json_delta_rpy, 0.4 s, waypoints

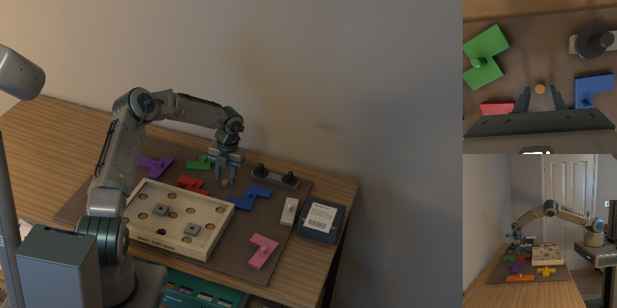R 654 -180 39, 0 0 -100, -15 -99 0, 38. Base. Camera -980 -472 1363, 79 14 -59, 21 -98 6

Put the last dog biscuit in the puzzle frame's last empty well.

{"arm": {"position": {"x": -0.3, "y": -0.7, "z": -5.3}, "rotation": {"roll": 0.0, "pitch": -0.1, "yaw": 0.0}}}
